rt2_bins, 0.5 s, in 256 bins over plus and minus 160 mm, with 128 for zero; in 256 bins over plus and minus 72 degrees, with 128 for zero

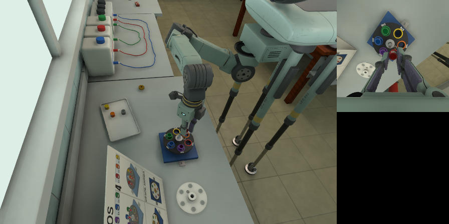R 584 317 949, 0 0 -100, -76 -65 0, 19. Base. Camera 764 739 1541, -16 -65 -75, -98 18 6

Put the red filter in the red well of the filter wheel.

0 118 136 101 128 128 127 224 128 128 128
